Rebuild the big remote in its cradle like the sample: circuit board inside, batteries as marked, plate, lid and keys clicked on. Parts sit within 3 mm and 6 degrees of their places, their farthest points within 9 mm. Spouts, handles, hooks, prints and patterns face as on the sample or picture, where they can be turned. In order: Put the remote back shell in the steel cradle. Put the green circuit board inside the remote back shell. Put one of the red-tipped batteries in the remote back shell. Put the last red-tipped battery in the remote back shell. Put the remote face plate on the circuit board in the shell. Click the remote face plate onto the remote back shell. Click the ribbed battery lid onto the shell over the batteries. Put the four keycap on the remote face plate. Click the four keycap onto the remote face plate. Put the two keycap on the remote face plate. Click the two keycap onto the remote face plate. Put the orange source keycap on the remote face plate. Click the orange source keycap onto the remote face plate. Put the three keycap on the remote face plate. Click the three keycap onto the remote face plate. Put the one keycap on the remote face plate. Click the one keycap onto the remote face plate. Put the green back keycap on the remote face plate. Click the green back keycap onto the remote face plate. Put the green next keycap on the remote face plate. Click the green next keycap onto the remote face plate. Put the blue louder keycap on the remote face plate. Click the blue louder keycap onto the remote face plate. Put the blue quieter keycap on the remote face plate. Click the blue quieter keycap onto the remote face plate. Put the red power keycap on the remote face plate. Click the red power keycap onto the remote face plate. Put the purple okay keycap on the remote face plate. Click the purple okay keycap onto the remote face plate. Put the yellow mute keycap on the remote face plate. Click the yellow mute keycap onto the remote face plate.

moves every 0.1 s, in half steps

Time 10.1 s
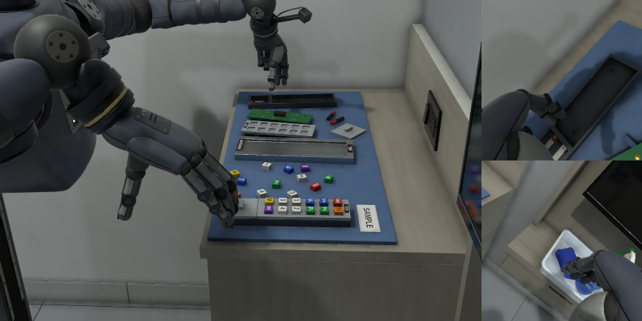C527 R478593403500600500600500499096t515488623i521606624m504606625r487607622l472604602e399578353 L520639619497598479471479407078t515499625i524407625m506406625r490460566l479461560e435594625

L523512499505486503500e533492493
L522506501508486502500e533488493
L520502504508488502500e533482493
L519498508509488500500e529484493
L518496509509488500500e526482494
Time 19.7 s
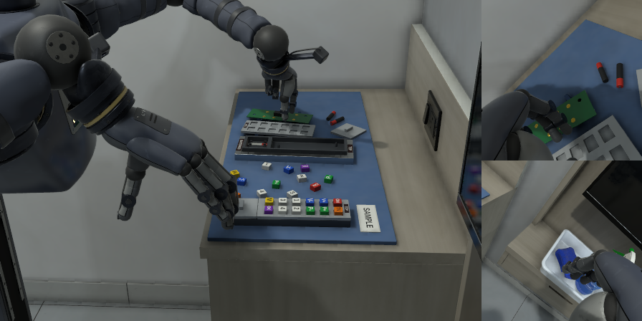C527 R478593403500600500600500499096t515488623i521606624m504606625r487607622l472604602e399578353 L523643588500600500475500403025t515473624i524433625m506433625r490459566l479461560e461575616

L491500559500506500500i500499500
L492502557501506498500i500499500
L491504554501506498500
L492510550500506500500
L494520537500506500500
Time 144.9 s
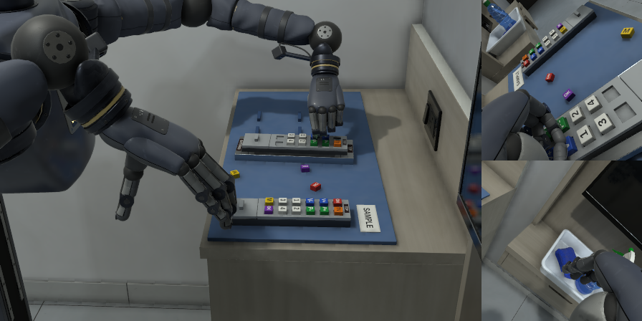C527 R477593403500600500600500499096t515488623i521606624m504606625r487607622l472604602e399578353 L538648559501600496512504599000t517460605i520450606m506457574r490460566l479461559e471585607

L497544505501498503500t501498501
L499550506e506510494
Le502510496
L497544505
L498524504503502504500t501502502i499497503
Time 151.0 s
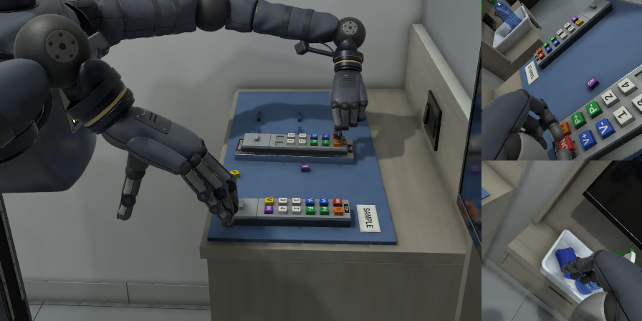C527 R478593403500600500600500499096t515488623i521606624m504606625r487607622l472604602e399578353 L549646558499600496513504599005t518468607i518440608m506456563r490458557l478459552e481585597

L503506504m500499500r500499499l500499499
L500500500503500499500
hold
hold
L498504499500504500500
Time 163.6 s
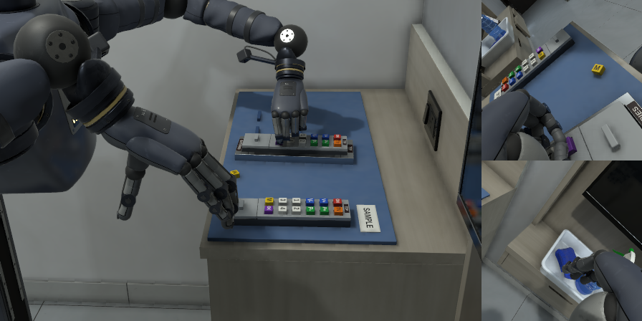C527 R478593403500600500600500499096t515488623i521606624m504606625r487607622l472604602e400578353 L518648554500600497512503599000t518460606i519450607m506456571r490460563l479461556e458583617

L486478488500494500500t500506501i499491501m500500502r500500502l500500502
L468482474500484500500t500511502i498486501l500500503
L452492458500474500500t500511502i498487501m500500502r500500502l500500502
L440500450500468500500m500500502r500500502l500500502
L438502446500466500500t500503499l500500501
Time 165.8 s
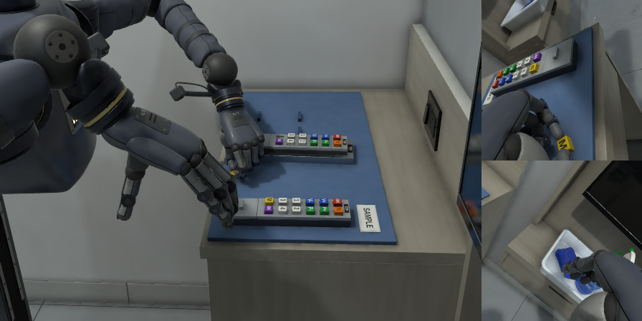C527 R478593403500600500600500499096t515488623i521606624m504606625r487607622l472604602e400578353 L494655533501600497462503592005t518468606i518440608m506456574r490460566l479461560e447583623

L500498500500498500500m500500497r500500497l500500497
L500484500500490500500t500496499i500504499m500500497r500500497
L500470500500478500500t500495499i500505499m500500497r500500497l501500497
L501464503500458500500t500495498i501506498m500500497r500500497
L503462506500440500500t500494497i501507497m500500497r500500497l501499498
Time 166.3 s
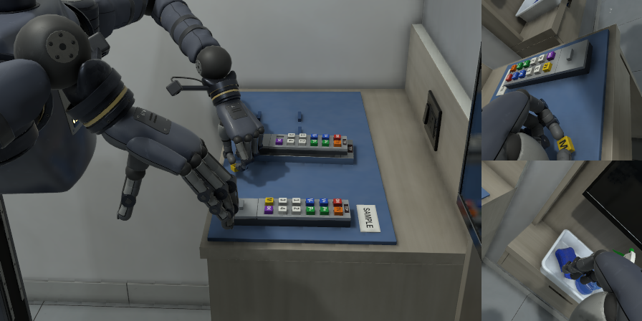C527 R478593403500600500600500499096t515488623i521606624m504606625r487607622l472604602e400578353 L494650533502600497446503584005t518468607i518440608m506456569r490460562l479461556e445582624

L510466515500430500500t500493497m500500497r500500497l500499498
L518472521500426500500
L523482526498426499500m500500497r500499497l500500498
L525490529498426499500
L527496530500426500500e540506485
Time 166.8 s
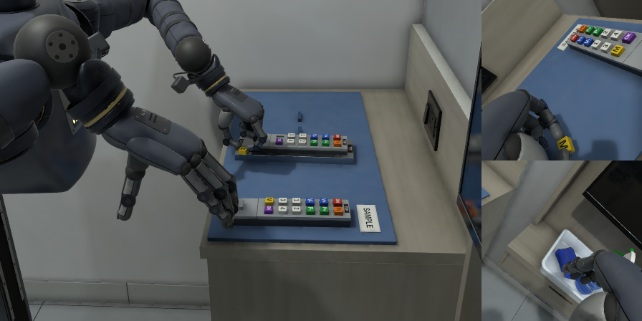C527 R478593403500600500600500499096t515488623i521606624m504606625r487607622l472604602e400578353 L499644540504600499405504532005t517468607i518440608m506456565r491459558l479460553e445584624

L527498530500426500500t501493496m500499498r499499499l500499499
L526500532500426500500
L526500532501426503500
L526500532502426501500i502508496r500499499l500499499
L526500532502426501500e557508465
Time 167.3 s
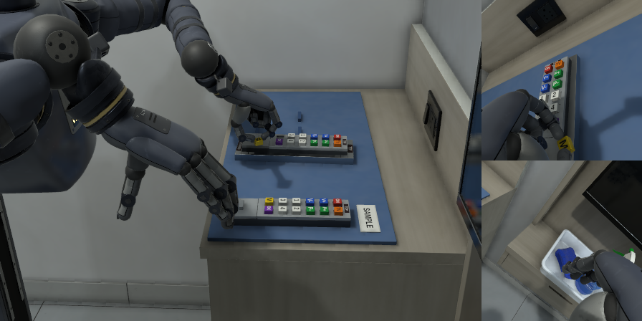C527 R478593403500600500600500499096t515488623i521606624m504606625r487607622l472604602e399578353 L506643548504600501407504464005t518468607i518440609m506455563r490458557l478459551e458587617

L526500532501428503500
L526500532501428503500
L524500531502426501500e546500465
L527500530500426500500e545478467
L527502530500428500500e541464470
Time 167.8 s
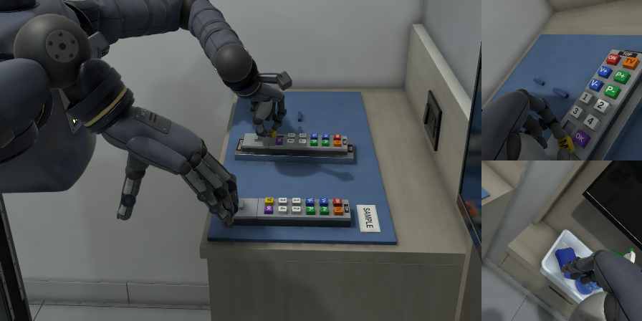C527 R478593403500600500600500499096t515488623i521606624m504606625r487607622l472604602e399578353 L513643557502600503451503413005t518468607i519440609m506455563r490458556l478458551e470587608

L523504528502434501500e535464473
L519512524502454501500e526470477
L512518516500474500500e515482485
L505514507500488500500e504496497
Le500500500
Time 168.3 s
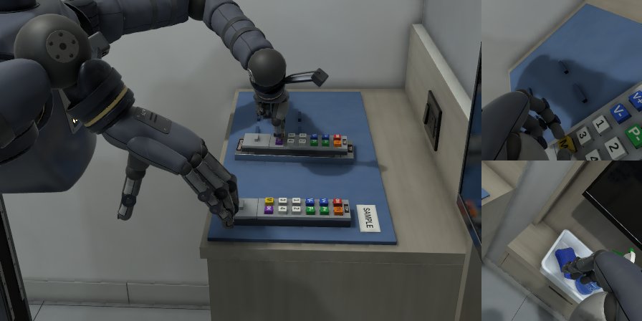C527 R478593403500600500600500499096t515488623i521606624m504606625r487607622l472604602e399578353 L517646563500600504487504401005t518468607i519440609m506455563r490458556l478458551e476581603

Re501506498
L500500500e498500504
Le500496500
hold
L499502502500498500500
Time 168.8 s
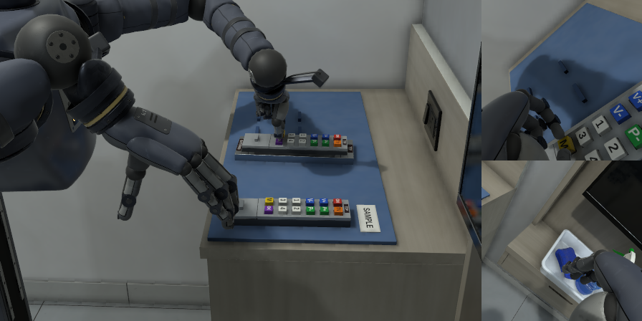C527 R478593403500600500600500499096t515488623i521606624m504606625r487607622l472604602e399578353 L517646563500600504487504401005t518468607i519440609m506455563r490458556l478458551e476581603

L498504499500492500500e504498497
L497506496500488500500e509494491
L499510497500492500500
L500510500e504490497
hold
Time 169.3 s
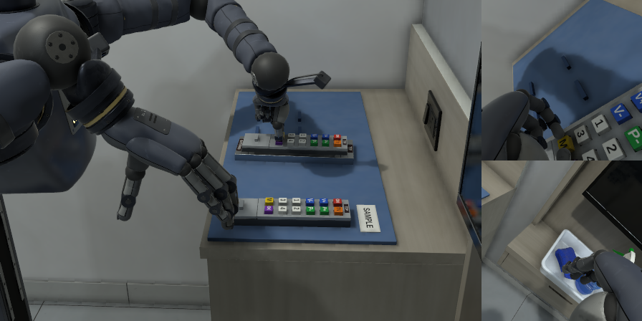C527 R478593403500600500600500499096t515488623i521606624m504606625r487607622l472604602e400578353 L517648562501600504493504400005t518467606i519440609m506455563r490458556l478458551e478579602

hold
hold
L500498500t501495498r500499500
L500492500e502488501
L499492502e500484500
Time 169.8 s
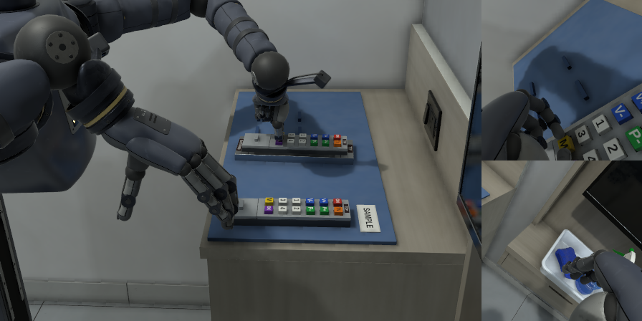C527 R478593403500600500600500499096t515488623i521606624m504606625r487607622l472604602e399578353 L517647562500600504493504400005t518468607i519440609m506455563r490457556l478458551e478578602

hold
hold
L500500500
hold
L501502503500502500500
L500504504500504500500
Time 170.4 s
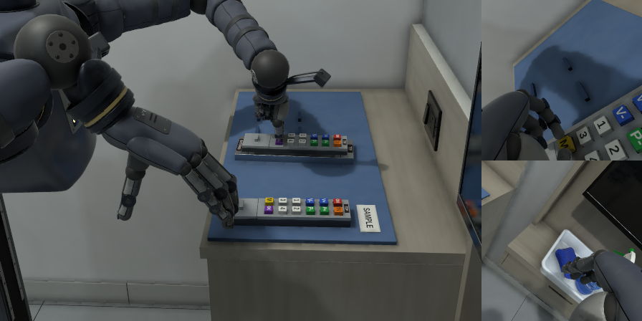C527 R478593403500600500600500499096t515488623i521606624m504606625r487607622l472604602e399578353 L517647563500600504492504400005t518468607i519440609m506455563r490457556l478458551e478577602

L498508504
L499512502
L500508500
hold
hold
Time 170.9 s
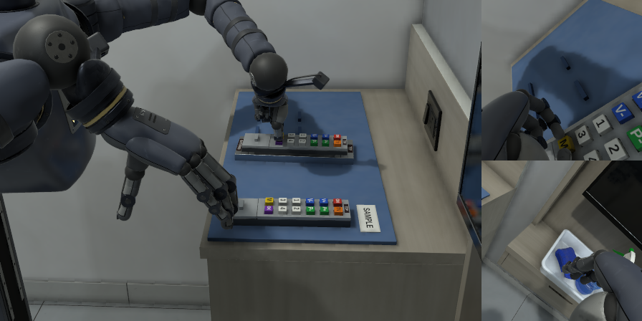C527 R478593403500600500600500499096t515488623i521606624m504606625r487607622l472604602e399578353 L517648563500600504491504400005t518468607i519440609m506455563r490457556l478458551e477577602

L500502500t500497499i500504498
Lt500500501i500501500
L500500500t500502500i500498500
Lt500504501i500497500
L500494500t500504500i500496500
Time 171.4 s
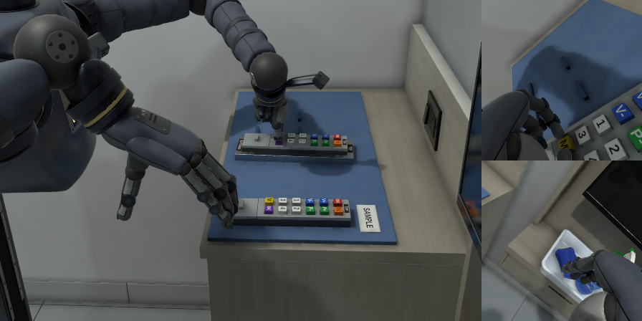C527 R478593403500600500600500499096t515488623i521606624m504606625r487607622l472604602e399578353 L517648563500600504491504400007t518469606i519439609m506455563r490457556l478458551e477577602

L501490498
L501492498i500497500m500501502r500501502l500501501
L500496500t500499500i499499499m500501506r500503503l500502504
Lm500502507r500502506l500501503
Lm500500506r500500504l501501505
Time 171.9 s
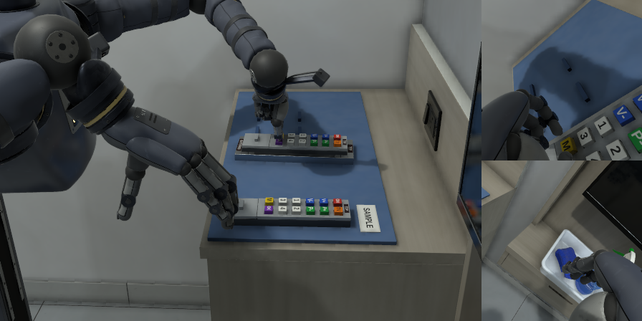C527 R478593403500600500600500499096t515488623i521606624m504606625r487607622l472604602e399578353 L517647563500600504491504400010t518471607i518435608m506457568r490460560l478460554e477577602

Lt499496500i500505500m500500506r500500506l501501506
Lt499495500
L500502500i501505500r500501503
Li501505500
L500502500i500505500
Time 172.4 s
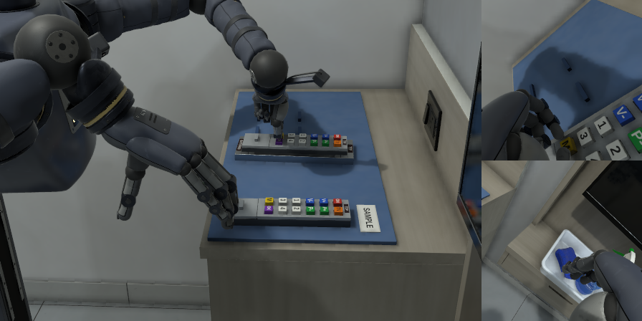C527 R478593403500600500600500499096t515488623i521606624m504606625r487607622l472604602e399578353 L517647563500600504491504400002t517466607i519441608m506457574r490460566l479461560e477577602

L500502500t500498500i500505500
L500506500t500497500i500505500
L498512499i501505499
L499518497t500497499
L499526497t500497500i500501500
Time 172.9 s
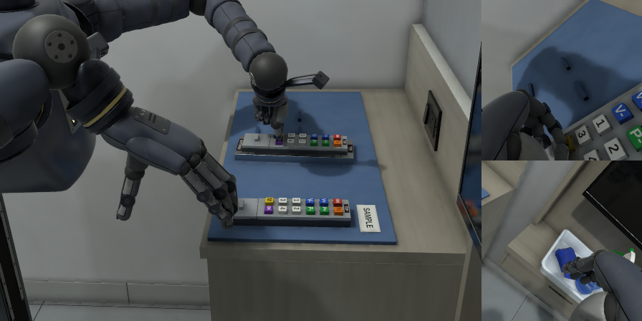C527 R478593403500600500600500499096t515488623i521606624m504606625r487607622l472604602e399578353 L517648563501600504491504400000t517462605i520449606m506457574r490460566l479461560e478578602

L498534499499498502500
L497538501t501498502
L497542501498498504500
L498544504
L498540504
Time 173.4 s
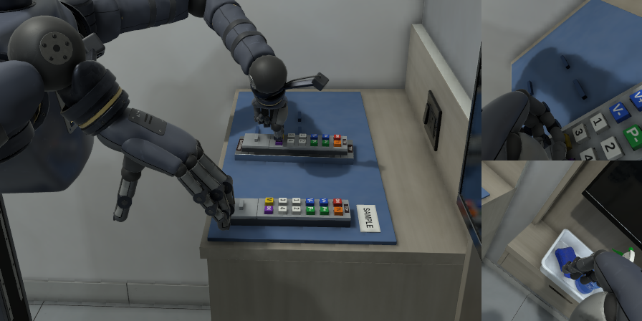C527 R477593402500600500600500499096t515488623i521606624m504606625r487607622l472604602e399578353 L517649562503600504493504400000t516460603i520448604m506457574r490460566l479461560e478579601

L497520505499502506500
L499500506499504506500t501503502i499498503
L499498506t501499500i500500501m500500498r500499498l500500498e498490504
L498500504t502495498i501503499m500500497r500500497
Li501504498m500500497r500500497l501500497
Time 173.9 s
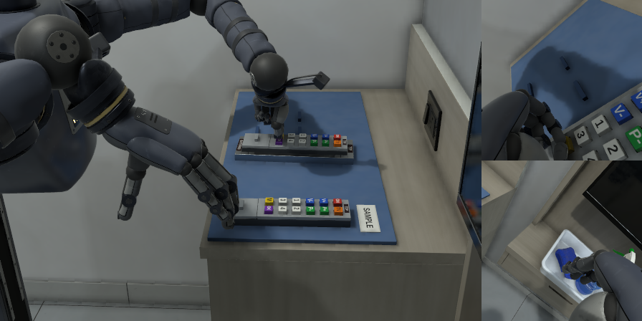C527 R478593403500600500600500499096t515488623i521606624m504606625r487607622l472604602e400578353 L517648563500600504491504400000t517460605i520448606m507457573r490460564l479461558e477577602

Lm500500497r500500497
L500496500m500500497l501500498
L502476501t500503502i499496501m500500499r500500499l500499500e498482504
Re498500499 L501450503498504499500t498515504i497483503m500500503r500500502l500500502e493456505
L502434508497516501500t496524504i496476503m500500505r500500504e479444518
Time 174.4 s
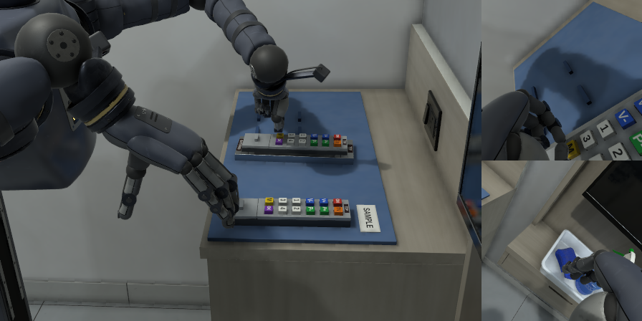C527 R478593403500600500600500499096t515488623i521606624m504606625r487607622l472604602e399578353 L517643563501600503490503401000t517464607i519443608m507457570r490460562l479460557e477573603

L507426517497530501500t498521501i497478501m500500502l500500502
L512422529498536499500m500500502l500500502
L512428536500538500500t501505499r500500501
L513430539499538502500
L514434537499536502500
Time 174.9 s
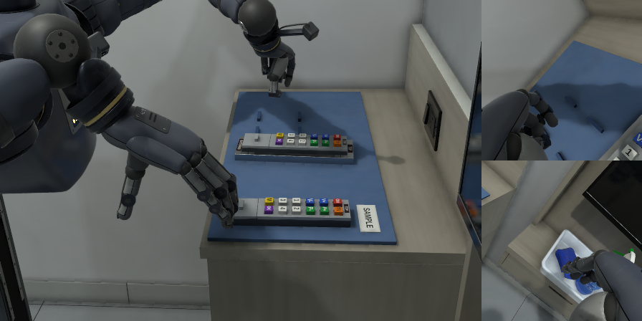C527 R478593403500600500600500499096t515488623i521606624m504606625r487607622l472604602e400578353 L520623571500600501459501409031t516485608i516421609m507457574r490460566l479461560e464564613

L512446529497530501500
L509462521499522502500
L505482512500510500500
hold
hold
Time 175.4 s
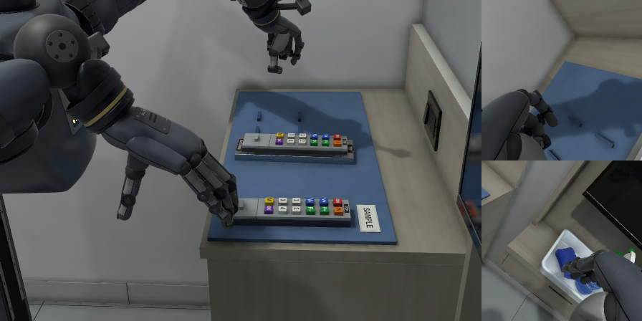C527 R478593403500600500600500499096t515488623i521606624m504606625r487607622l472604602e400578353 L522614575500600500444500417032t516485608i516421609m507457574r490460566l479461560e456563617

L498500499500500500500
hold
L500500500
hold
hold
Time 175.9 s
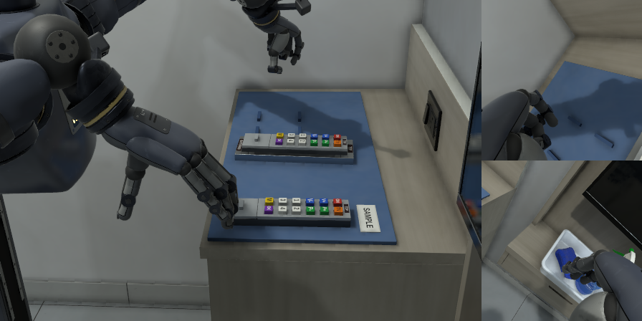C527 R478593403500600500600500499096t515488623i521606624m504606625r487607622l472604602e400578353 L522614575500600500444500417032t516485608i516421609m507457574r490460566l479461560e456563617

hold
hold
hold
hold
hold
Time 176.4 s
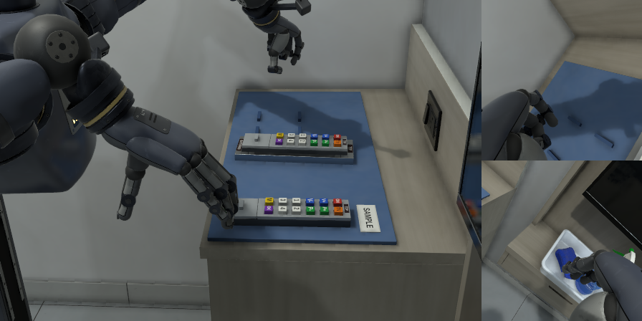C527 R478593403500600500600500499096t515488623i521606624m504606625r487607622l472604602e400578353 L522614575500600500444500417032t516485608i516421609m507457574r490460566l479461560e456563617

done
